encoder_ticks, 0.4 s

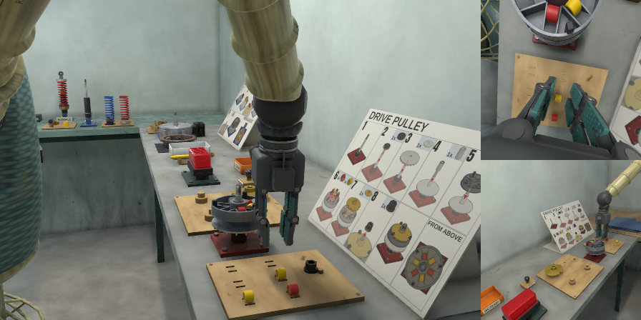R joints 158 53 7 131 -71 -50 -25, 533 -360 885, 3 8 -100, 93 -36 0, 29. Torso joints 561. Camera 122 -948 1186, 49 84 -23, 87 -50 0
3843,2654,2127,3540,1237,1475,1765,29,561

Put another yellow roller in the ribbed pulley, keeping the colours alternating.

3842,2678,2101,3535,1215,1474,1688,29,561
